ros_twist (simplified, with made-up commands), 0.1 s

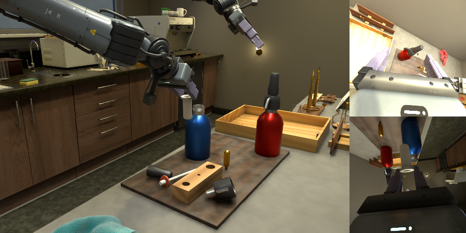R 278 -51 253, 48 63 -61, -81 58 -4, 34. L 562 234 386, 45 -63 -63, -54 -75 37, 94. Base. Camera 181 -857 432, 7 95 -29, 100 -8 0

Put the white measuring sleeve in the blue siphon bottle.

right_twist: {linear: {x: 0.099, y: 0.215, z: 0.105}, angular: {x: 0.05, y: 0.02, z: 0.44}}
right_gripper: {position: 0.000}
left_twist: {linear: {x: 0.000, y: 0.000, z: 0.000}, angular: {x: 0.00, y: 0.00, z: 0.00}}
left_gripper: {position: 0.094}
cmd_vel: {linear: {x: 0.000, y: 0.000}, angular: {z: 0.00}}
